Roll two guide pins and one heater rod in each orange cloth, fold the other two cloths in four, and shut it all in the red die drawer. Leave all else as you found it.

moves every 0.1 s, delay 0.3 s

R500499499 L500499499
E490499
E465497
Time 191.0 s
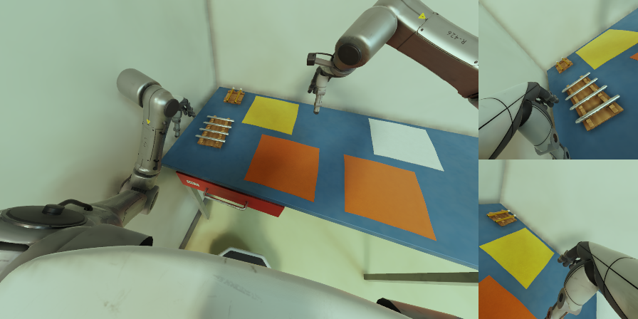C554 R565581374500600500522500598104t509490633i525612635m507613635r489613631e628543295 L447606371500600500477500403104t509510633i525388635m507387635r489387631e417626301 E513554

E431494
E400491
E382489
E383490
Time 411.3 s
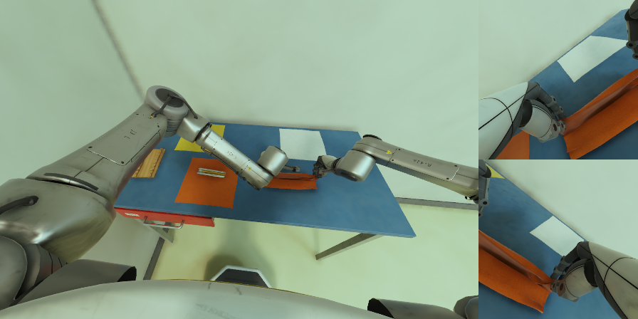C550 R588649351500600500510500599000t518545633i525561635m506562635r489557632e646569269 L534649355500600498491498400000t518454633i525439635m507441634r489444631e450561339 E506550

R499496496t501510496 L499496496t500491497
R498495495t501511496m500497499 L498494495t500491497
R498494495t501511496 L498494495t500491497
R499494495t501511496 L498495495t500491497
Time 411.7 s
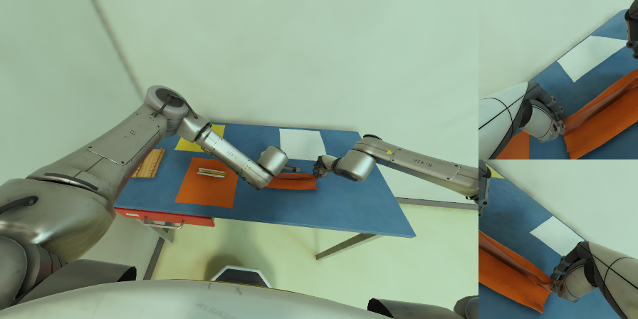C550 R588649350500600500510500600000t518544633i525560635m506562635r489556632e647569268 L534649354500600498491498400000t518454633i525439635m506441634r489444631e450560339 E506550

R499495495t501511496 L498495495t500491497
R499495495t501511496 L498495494t500491497
R499495494t501511496 L499496494t500491497i499508497
R498495494t501511496 L499496494t500491497m500502500
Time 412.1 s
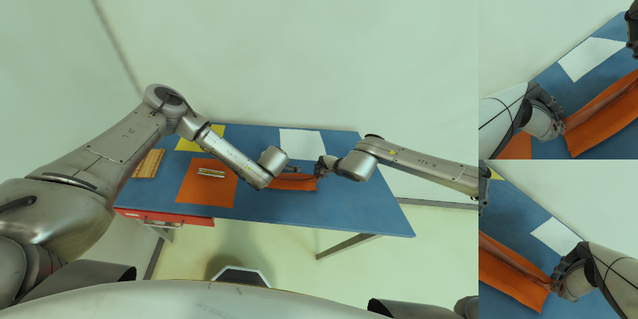C550 R588647349500600500510500600000t518544633i525560635m506562635r489556632e647568268 L534647353500600498491498400000t518454633i525439635m506441634r489444631e450560339 E506550

R498496494t501511496 L498496494t500491497e503497500
R498496494t501511496 L498496494t500491496e502497500
R499496494t501511496 L498496494t500490496i498509497m500503499r500501500e502499500
R499497495t501511496 L498497495t500490496e501500500
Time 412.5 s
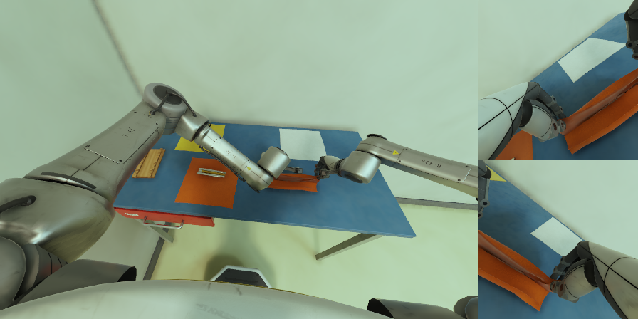C550 R587646347500600500510500599000t518544633i525560635m506561635r489556632e648566267 L533646351500600498491498400000t518454633i525439635m506441634r489444631e450559340 E506550

Rt501511496 Lt500490496e501500500
Rt501511496 Lt501490496
Rt501511496 L499499499t501490496
Rt501511496 Lt501490496
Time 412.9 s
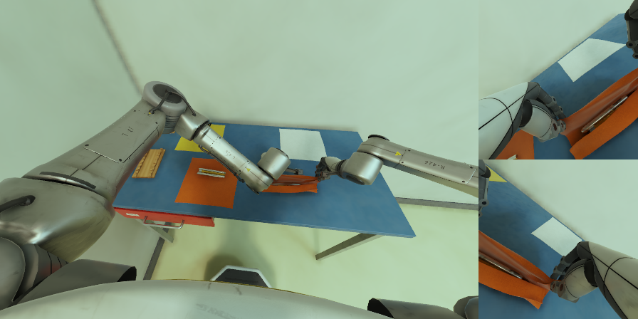C550 R587645345500600500510500599000t518544633i525560635m506562635r489556632e648566266 L533645349500600498491498400000t518454633i525439636m506442634r489445631e450558340 E506550

Rt501511496 Lt501490496
Rt501511496 Lt501490496
Rt501511496 Lt501490496
Rt501511496 Lt501490496
R499499498t501511496 Lt501490496
R499501495501498500500t501511496 L498500495500499500500t501490496
R498503493501496500500t501511496 L498501490500498499500t501490496
R498505491500496500500t501511496 L498502488500497499500t501490496
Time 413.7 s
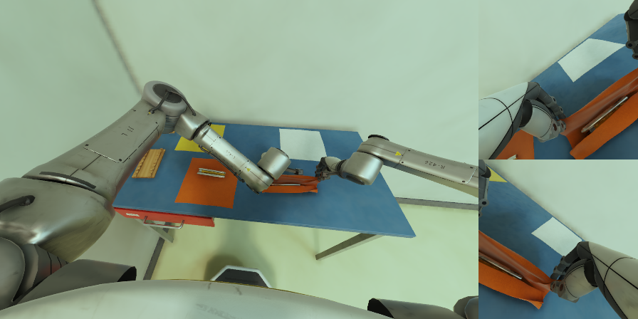C550 R587645345500600500510500599000t518544633i525560635m506562635r489556632e649566266 L533645349500600498491498400000t518454633i525440636m506442634r489445631e450558340 E506550

R498505491500497500500t501511496 L498503489501497500500t501490496
R498505491t501511496 L498504489t501490496
R499504491t501511496 L498504489500498500500t501490496
R498504491t501511496 L498505489t501490496e505504499
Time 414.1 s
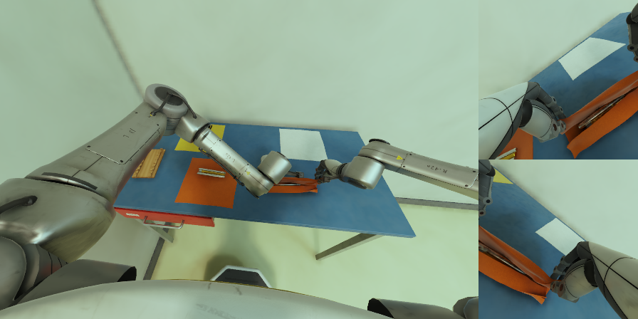C550 R587647342500600500505500600000t518544633i525560635m506562635r489556632e649565264 L533646346501600498494498400000t518454633i525440635m506442634r489445631e450560340 E506550

R498504491t501511496 L498505489t501490496
R498505492t501511496 L498506490t501490496
R498506492t501511496 L498506491t501490496
R498507493t501511496 L498507492t501490496
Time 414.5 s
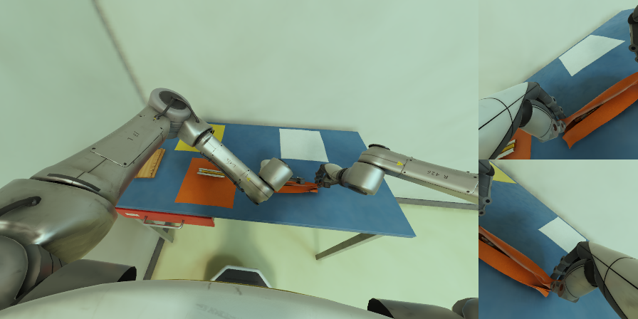C550 R587649339500600500505500600000t518544633i525560635m506562635r489556632e650566262 L533648341501600498496498400000t518454633i525440635m506442634r489445631e452562339 E506550

R499507494t501511496 L498508493t501490496
R499507494t501511496 L498508493t501490496
R498508494t501511496 L498508493t501490496
R498508494t501511496 L498509494t501490496
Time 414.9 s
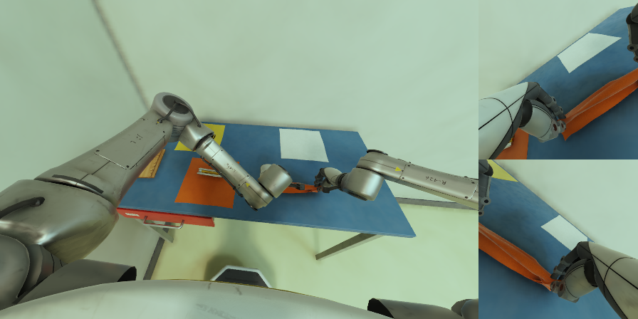C550 R586652336500600500505500600000t518544633i525560635m506562635r489556632e650568261 L532651338501600498496498400000t518454633i525440635m506442634r489445631e453565339 E506550

R499508495t501511496 L498509494t501490496
R499508495t501511496 L498509494t501490496e504506498
R498508495t501511496 L498510495t501490496e504505498
R498508495t501511496 L499510496t501490496
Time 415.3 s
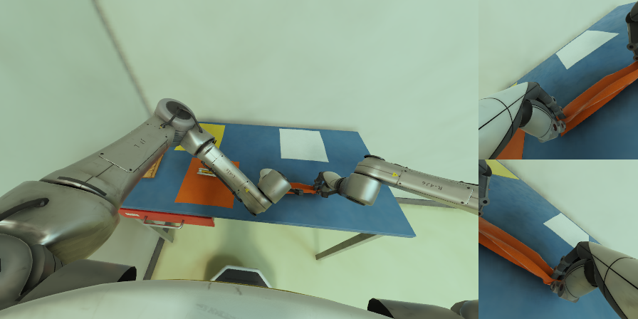C550 R586656334500600500505500600000t518544633i525560635m506561635r489556632e650570260 L532655336501600498496498400000t518454633i525440635m506442634r489445631e454568338 E506550

R499508496t501511496 L499509496t501490496
Rt501511496 L498505497t501490496
Rt501511496 L498501498t501490496
R499499499t501511496 Lt501490496
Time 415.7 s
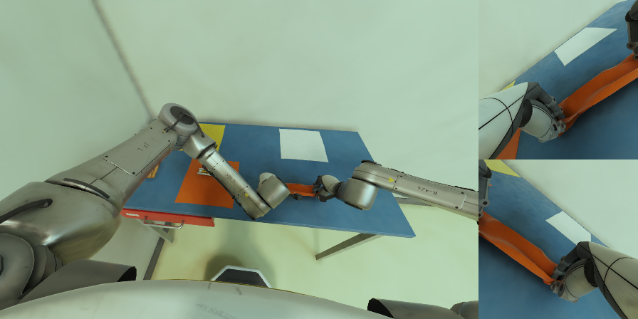C550 R586660332500600500505500600000t518544633i525560635m506561635r489556632e649572259 L532660334501600498496498400000t518454633i525440635m506442634r489445631e455571337 E506550

Rt501511496 Lt501490496
Rt501511496 Lt501490496
Rt501510496 Lt501490496i499508497
Rt500504498i499497498m500501499r500504500 Lt500496498i499503498m501498500r500495501
Rt498492500i500506500m500507500r500511500 Lt498508501i500494500m501490501r500487501
Rt497484501i500513500m500512500r500516500 Lt497517501i500487500m500485501r500481501
Rt497483502i500514501m500511501r500511499 Lt497518502i500487501m500487501r500486499
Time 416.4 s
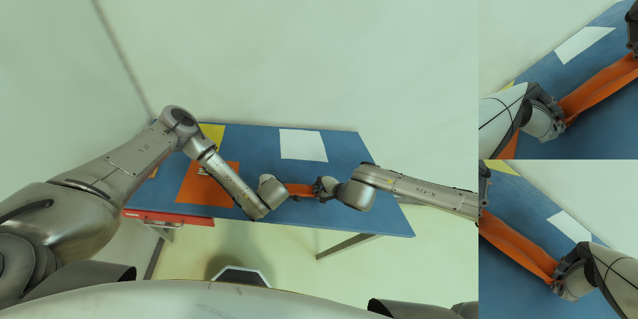C550 R586661332500600500505500600000t518544633i525560635m506561635r489556632e649573259 L532661334501600498496498400000t518455633i525440635m506442634r489445631e455573337 E506550

Rt498489501r500509500 Li500491500r500492499
Ri500504500 Lt499504500
hold
hold
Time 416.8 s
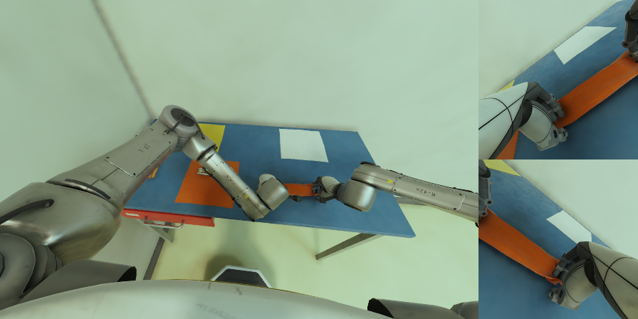C550 R586661332500600500505500600027t515529634i525572635m506573635r489570631e649573259 L532661334501600498496498400026t515470634i525428635m506427635r489428632e455573337 E506550

hold
hold
Ri500499500 Li501499501
hold
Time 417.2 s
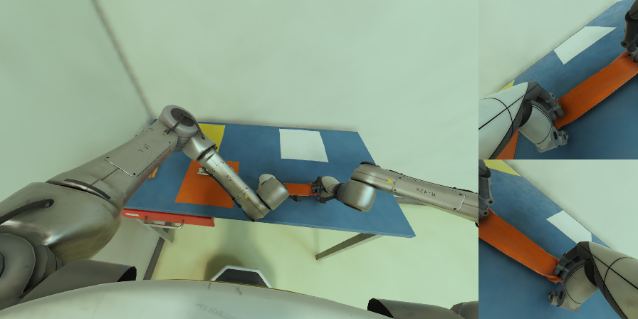C550 R586661332500600500505500600031t515527634i525574635m506574635r489574631e649573259 L532661334501600498496498400029t515472634i525426635m507426635r489426631e455573337 E506550

hold
hold
R499494500 L499494499
R499488500 L499488500
R499485500 L499486500
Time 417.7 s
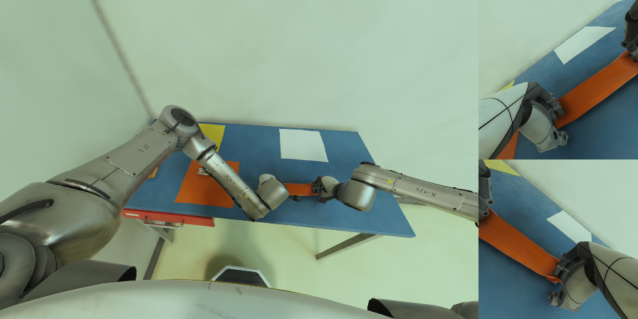C550 R586661332500600500505500600030t515527634i525573635m506574635r489574631e649573259 L532661334501600498496498400030t515472634i525426636m507426635r489426631e455573337 E506550

R499485500 L499486499i499501499
R499485500 L499485500e500488503
R499486499 L498486500
R499491499 L498491500
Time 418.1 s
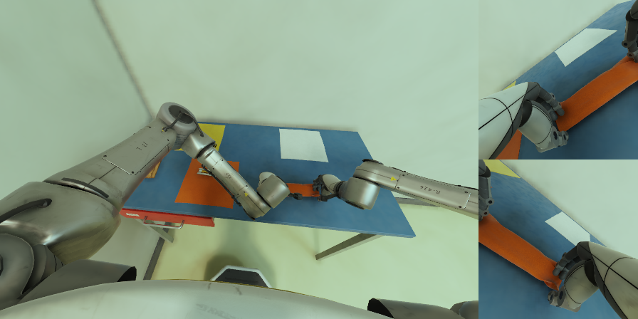C550 R586656332500600500505500600030t515527634i525573635m506574635r489574631e650570259 L532656334501600498496498400030t515472634i525426636m507426635r489426631e454570337 E506550

hold
hold
hold
R498499498497500500500t499496500i500505500m500504500r500504500 L500500500496500500500t499504500i500496500m500496500r500496500
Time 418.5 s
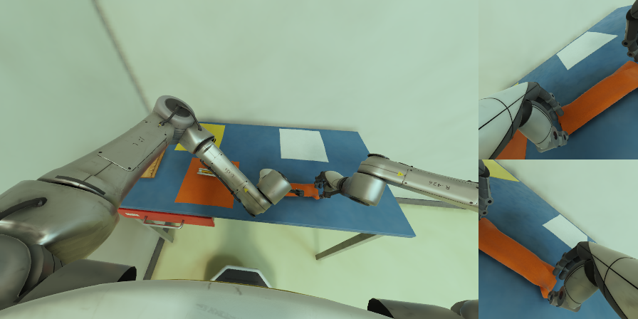C550 R586652333500600500505500600030t515527634i525573635m506574635r489574631e651567259 L531652334501600498496498400030t515472634i524427635m507426635r489426631e453566338 E506550

R498500497495500500500t499493500i500508500m500507500r500508500 L500500501492500501500t499507500i500492500m500493500r500492500
R497500497494500500500t498490500i500511500m500510500r500510500 L499501502491500501500t498510500i500489500m500490500r500489500
R497500496494500500500t498489500i500511500m500511500r500511500 L499500502492500500500t498511500i500489501m500489500r500489500
R497500497494500500500r500508500 L499499501495500500500t499509500i500492500r500492500
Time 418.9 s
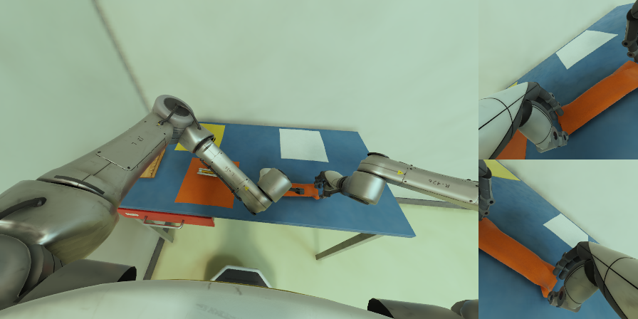C550 R586652332500600497505503600034t514526634i525576635m506576635r489576632e650567259 L531652334500600494496494400033t515474634i524425635m507424635r489424631e453566338 E506550

R498500497494500500500 Lm500495500
R498499497496500500500
hold
hold
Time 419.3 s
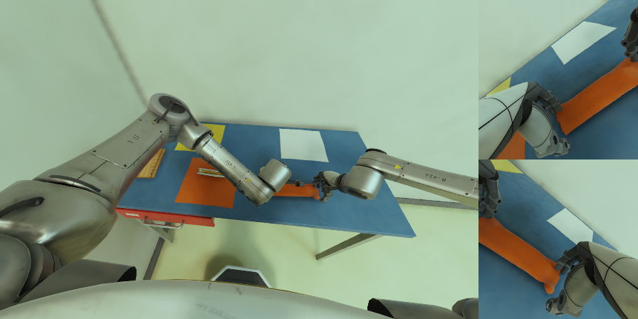C550 R585652331499599489505511599058t513514634i525588635m506588635r489588632e650567262 L532652335499599485496485401057t513486634i525413635m507413636r489412631e451565339 E506550

R499499499
R499500499 L499501499
R499505499 L499506499
R499511499 L499511499e502505499
R499512499 L499512499
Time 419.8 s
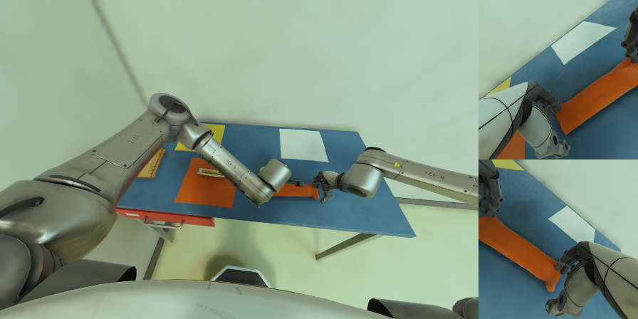C550 R585652330499599486505514599059t512513634i525588635m506588635r489589632e649566263 L532652335499599485496485401059t512487634i525412635m507411636r489411631e451565339 E506550

R499510499 L499510499
R499507499 L499507499
R499505499 L499506499
R499503498 L499504498
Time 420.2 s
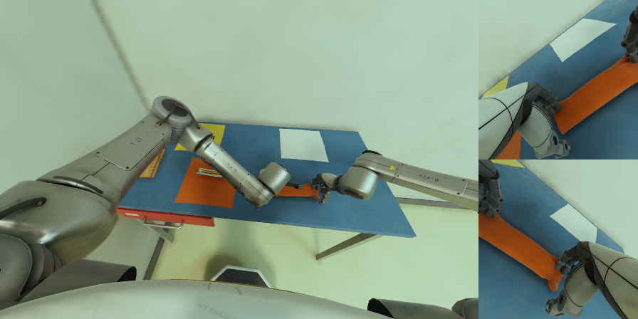C550 R585657330499599486505514599059t512513634i525588635m506588635r489589632e649569263 L532657335499599485496485401059t512487634i525412635m507411636r489411631e452567338 E506550

R499502498 L499502498
R499501499 L499501498
hold
Ri500501500
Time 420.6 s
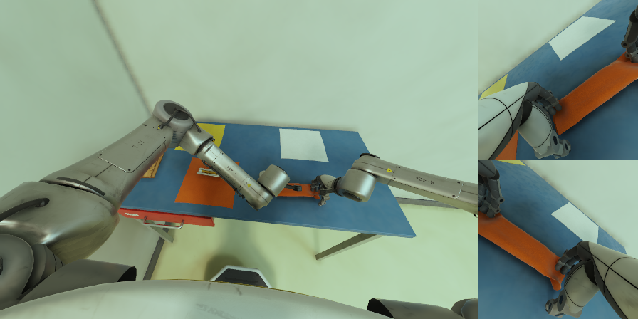C550 R585659330499599486505514599059t512513634i525588635m506588635r489589632e649571263 L532659334499599485496485401059t512487634i525412635m507411636r489411631e452569338 E506550

Li501499501
R499500498
R499500495i500501501m500501500 L498500496
R499500493 L498500493
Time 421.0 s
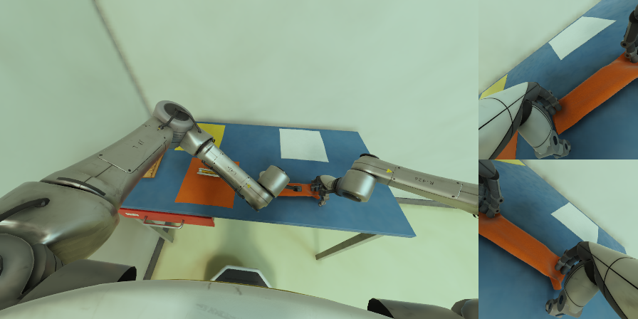C550 R585659330499599486505514599059t512513634i525588635m506588635r489589632e649571263 L532659334500599485496485401059t512487634i525412635m507411636r489411631e452570338 E506550

R499500491 L498500491
R498501490 L499500490
R498501489 L499501490499500500500i499501500
R499501490i500498500 L498501491m500500499
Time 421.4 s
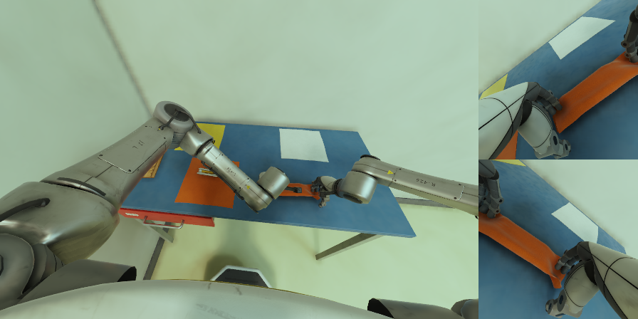C550 R585659329499599487505513599061t512513634i525590636m506589635r489589632e649571262 L532659333500599485496485401060t512487634i525410636m507411636r489411631e452570337 E506550

R499501490m500499500 L498500491
R499501490i500498499 L498501491i500502499
R499501490i500498499 L498501491e503499500
R499502490i500498499 L498501491i500502499m500500501
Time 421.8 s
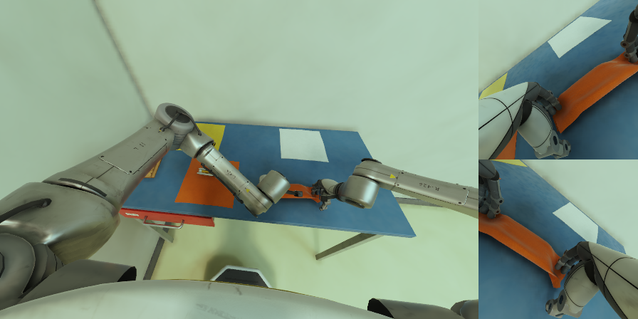C550 R585659325499599487504513599061t512513634i525590636m506589635r489589632e650570260 L531660329500599485496485401060t512487634i525410636m507411635r489411631e452571337 E506550

R499501489i500498500 L498501491
R499501489 L499501490
R499502490 L499501490
R498502491 L498502491i499502501
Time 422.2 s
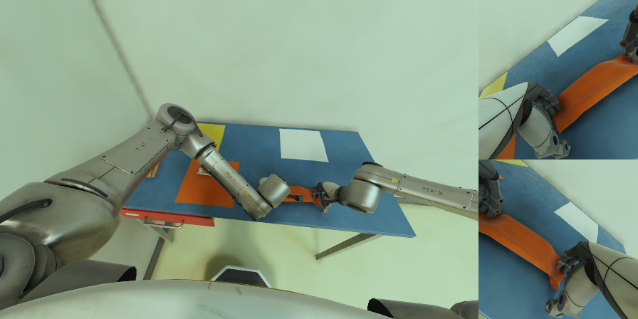C550 R585660322499599487504513599060t512513634i525589635m506588635r489589632e650570258 L531660326500599485496485401060t512487634i525411635m507412635r489411631e453572337 E506550

R499502493
Ri500498501 L499501497m500499501
Rm501501501
hold
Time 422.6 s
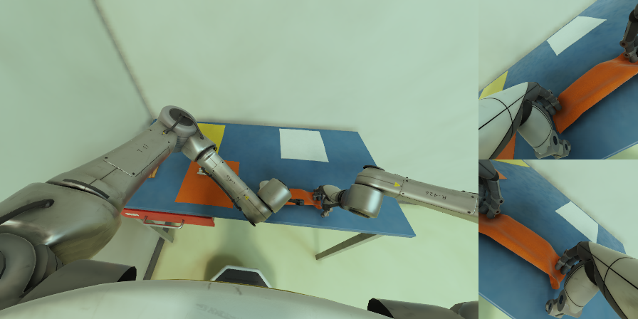C550 R584660319499599487505513599060t512513634i525589635m506588635r489589632e651570257 L531660323500599485496485401060t512487634i525411635m507412635r489411631e454573337 E506550

R499501498 L499501499
R499497498i499498500m500501500 L499496499m499498500
R499492498t500502500m499498500r500498500 L499491499t500498500i500502500m500502500r500502500
R499489499t501505500i500495500m499494500r500495500 L499489500t501495500i500505500m500506500r500505500
R498489500t501508500i500493500m500490500r500491500 L499489500t501492500i501507500m500510500r500509500
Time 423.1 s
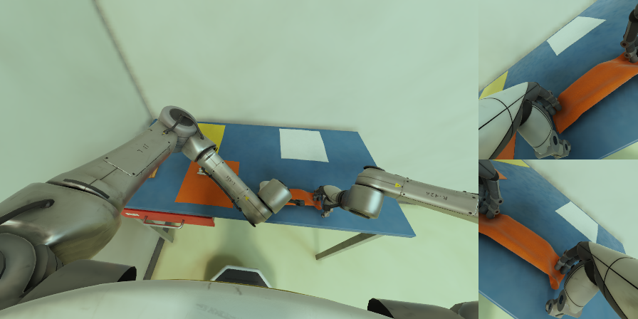C550 R585659319499599487505513599059t512513634i525589636m507588636r489589632e651569257 L531660323500599485496485401060t512487634i525411636m507412636r489411631e455573337 E506550

R498492500t502510500i500490500m500489500r500489500 L499492499501500499500t502490500i500510500m500511500r500510500
R499495501501500500500t502511500i500489499m500489499r500489500 L500495500t502489500i500510500m500511500r500511500
R500497501t502510500i500489499m500489499r500489500 L500498501501500500500t502490500i500511499m500511499r500511500
R499498502502500500500t502510500i500489500m500489500r500489500 L499498502501500500500t502491500i500511499m500511499r500511500
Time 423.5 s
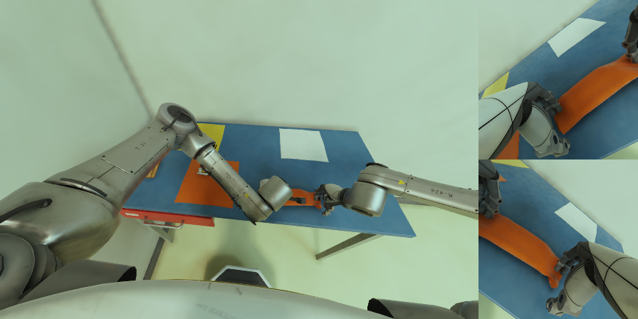C550 R584656318499599486505514599047t513519634i525582636m507581636r489583632e651567257 L531656322500599485496485401048t513482634i525418636m506418636r489417631e454570337 E506550

R499498503t502510500i500496500m500495500r500494500 L499497502502500500500t502491500i500506500m500506500r500505500
R499498503502500500500t500503500i500496500m500495500r500495500 L499497503502500500500t501495500i500504500m500504500r500505500
R499497503t500503500i500497500 L499498503i500503500m500502500r500503500
R499497503501500499500t500502499m500498499 L499498504502500500500t500501500i500501500m500501500e501495501
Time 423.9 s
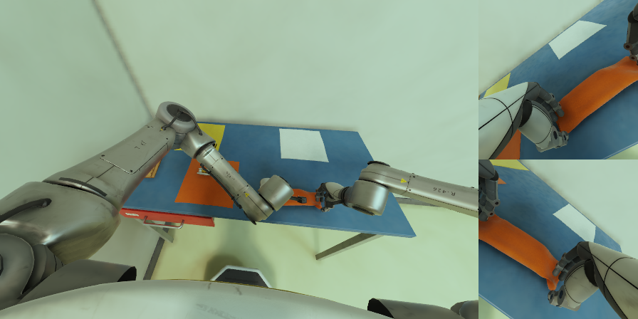C550 R584655319499599488505512599021t515531634i525569636m507568635r489569632e651566256 L531655323500599486496486401022t515470634i525431635m506432635r489431631e454570337 E506550

R499498504502500499500t501514496i499492498m500496499 L499498505t500492498i499505499m500502499
R499499505502500500500t500502500i500499500m500500501 L499498505502500500500t500499500i500501500m500501500
R500499505t500506499i500496499m500498500 L499499505t500498500
R500498506502500500500t499494502i501503501m500502501 L499499506t501488496i499506498m500504499
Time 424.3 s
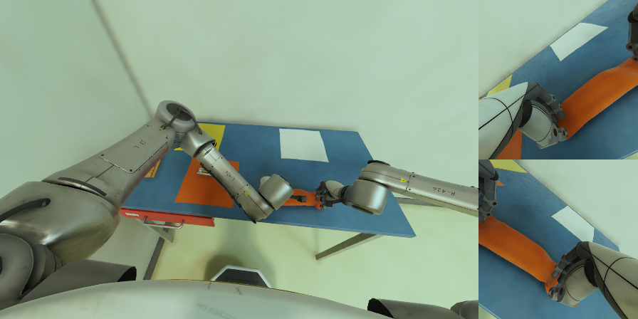C550 R585654321500599490505510599014t516535634i525566636m507565635r489566632e651567257 L531654325500599488496488401016t516466634i525434635m506435635r489434631e454569338 E506550

R499498506m500501500 L498498507502500499500t500501500i500500501m500500501
R499498506502500500500 L498498508t500496499i500502500m500501500
R499499507 L499499508502500500500t499507503i501496502m500498501
R500499507501500499500 L499500507i501498500
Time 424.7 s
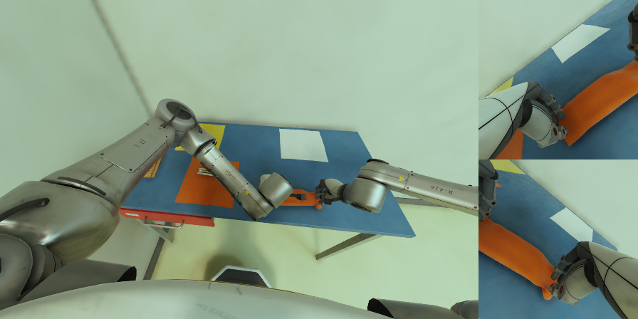C550 R585654324499600492505508600006t517541633i525562635m507563635r489566632e651567257 L531654328500600490496490401009t517462633i524436635m506436635r489435631e454568338 E506550

R500499504501500499500 L499500503
L499499501
hold
hold
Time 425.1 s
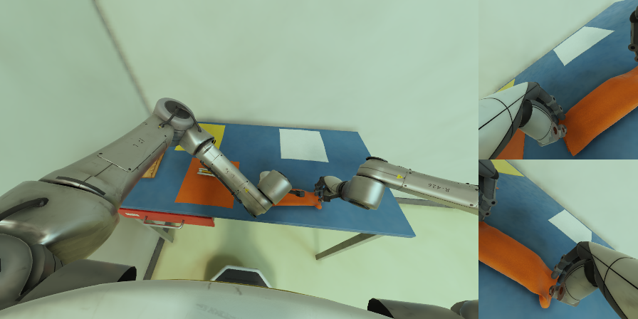C550 R585654327500600494505506600012t516537634i525564635m507565635r489566632e651568259 L531654332500600493496493400011t516463634i525436635m506436635r489435631e453568338 E506550

R498504502 L499505501
R497510506500501500500 L500510504500501500500
R497511506 L500512505e502504499
R498509505500501500500 L500510504
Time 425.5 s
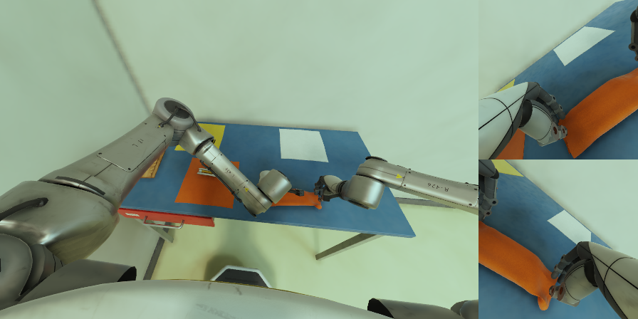C550 R585654328500600495505505600012t516537634i525564635m507565635r489566632e651568259 L531654332500600493496493400012t516464635i525435635m506436635r489435631e453568338 E506550

R498507503 L500507502501501499500
R499506501 L499506500
R499505499 L498505500
R499504499 L499505500500500500500
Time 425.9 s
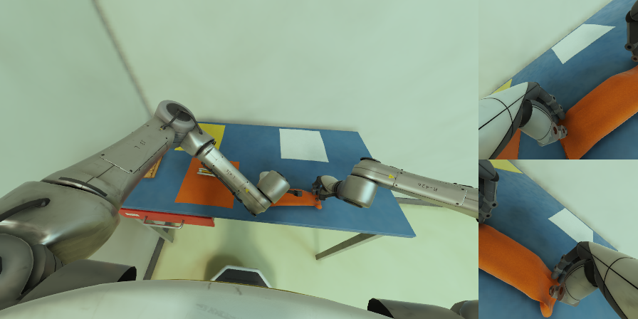C550 R584658330500600494506506600012t516536634i525564635m507565635r489566632e649572260 L532659334500600493495493400012t516464635i525435635m506436635r489435631e453570337 E506550

R499503499 L499504499
R499503499 L499502499
hold
hold
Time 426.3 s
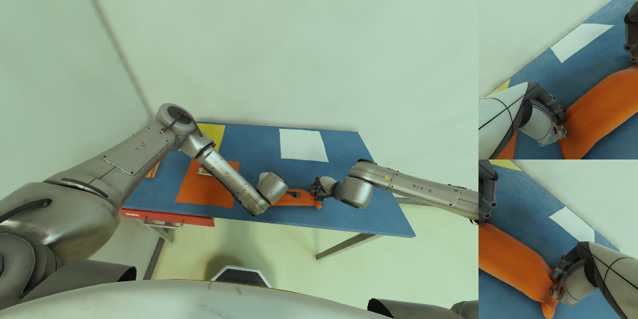C550 R584661331500600494506506600012t516537634i525564635m507565635r489566632e649574261 L532661335500600493494493400012t516464635i525435635m506436635r489435631e453572337 E506550

hold
Rt500498500i500503500m500503500r500502500 L499501499t500502500i500499500m500499500r500499500
R499502498501501500500t500497501m500504501 L499501498501500500500
Rt499494501i499507501m500507501r500504500 L499501498502500500500t499506499i500496500m500495500r500496500
R499501498501500500500t499495501r500502500 L499501498t499504500i500499500m500498500r500499500
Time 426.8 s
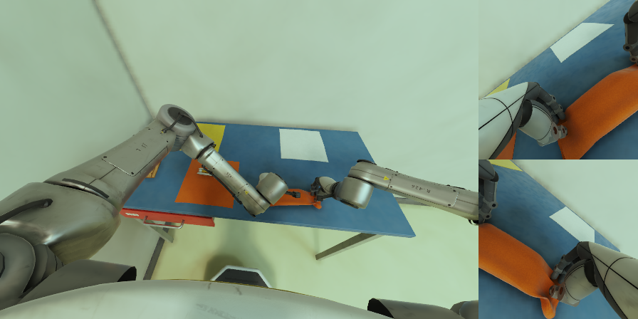C550 R584661331500600495506505600011t516536634i525564635m507564635r489566632e649574261 L532662335500600493494493400012t516463635i525435635m506436635r489435631e453572337 E506550

R499501498502500500500t498491500i499509501m500510501r500504500 L499501498501500500500t499507500i500496500m500496500r500496500
Rt499494500i500506500m500506501r500501500 L499501498501500500500t499507501r500498500
Rt499491500i501509500m500509501r500504500 L499501498501500500500t498511500i500492500m500494500r500494500
R500501498r500502500 L499501498t498509501i500494501m500498500r500498500
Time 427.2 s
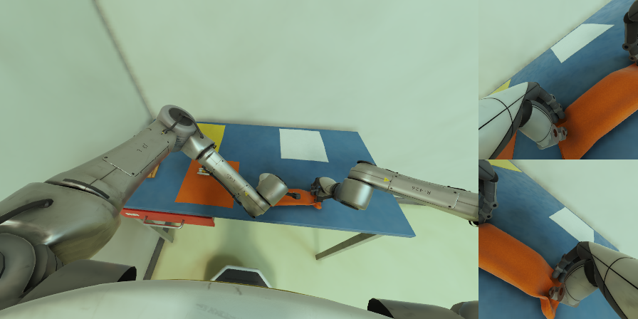C550 R584661331500600496506504600018t516534634i524568635m506568635r489569632e649574261 L532662335500600495494495400016t516465633i525434635m506432635r489432631e454573337 E506550

R499501498501500499500t499492500i501509501m500510502r500505500 L499501497501500500500t498511501i499493501m500495500r500496500
R499501498 Lt498509501i500497500r500497500
Ri500509501m500510502r500506500 Lt498513500i500496500m500494500r500494500
R500502498500500500500i500507500m500509501 L498501498501500500500t499509500i500499500m500498500r500497500
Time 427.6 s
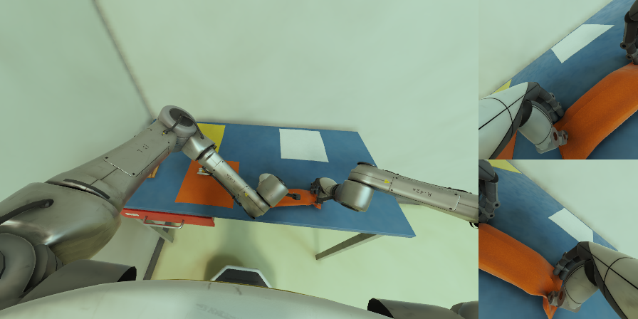C550 R584661330500600498507502600033t514526634i525575635m506574634r489573632e649575260 L532662334500600496494496400028t515472633i525426635m506428635r489428631e454573337 E506550

Rt499496500i500508500m500510501r500505500 Lt498510500i500497500m500496500r500495500
R500502499500500500500m500509501 L499501498i500497500m500497500
Rt499494500i500506500m500509501r500504500 L499501498501501500500t498509500i500494500m500494500r500494500
R500502498i500505500m499509501r500504500 Lt499506501i500497500m500497500r500497500
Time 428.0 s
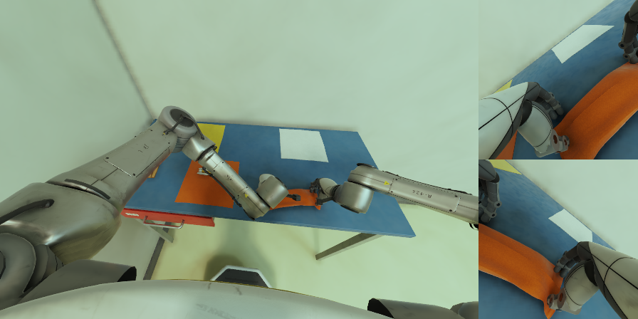C550 R584661330500600499506501600044t514522634i525582635m506581635r489579632e649575260 L532662334500600497495497400041t514480633i525423636m506423635r489423632e454573337 E506550

Rt500498500i500505500m499509501r500504500 L498501498t499509500i500495500m500495500r500495500
R500501498500500500500t500498500i500505499m499509501r500505500 Lt499506500i500497500m500497500r500497500
Rm500508501 L498501498501500500500t499508500i500495500m500495500r500495500
Rt499497500i500504499m500508501r500504500 Lt499505500i500498500m500497500r500498500
